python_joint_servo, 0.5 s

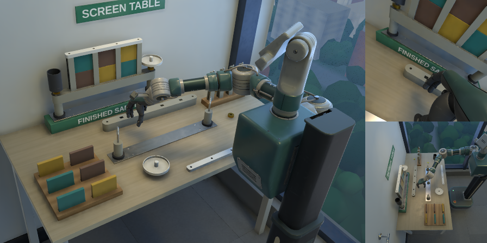R joints 82 7 -96 70 -130 58 -101, 663 140 95, 1 18 -98, 100 1 1, 54, tips 15 13 124, 23 82 125, 6 82 125, -10 40 65, -21 39 59. Torso joints 638. Base. Camera -534 797 1073, 65 -49 -58, -56 -83 7
arm.servo_j([1.423, 0.117, -1.668, 1.214, -2.269, 1.020, -1.762])
arm.gripper.move(0.054)
arm.move_thumb(0.015, 0.013, 0.124)
arm.move_index(0.023, 0.082, 0.125)
arm.move_middle(0.006, 0.082, 0.125)
arm.move_ring(-0.010, 0.040, 0.065)
arm.move_little(-0.021, 0.039, 0.059)
torso.move(0.638)
base.move(0.000, 0.000, 0.000)

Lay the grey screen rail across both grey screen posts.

arm.servo_j([1.430, 0.167, -1.695, 0.986, -2.170, 0.929, -2.048])
arm.move_thumb(0.015, 0.012, 0.124)
arm.move_index(0.023, 0.081, 0.125)
arm.move_middle(0.006, 0.081, 0.125)
arm.move_ring(-0.010, 0.040, 0.066)
arm.move_little(-0.021, 0.039, 0.060)
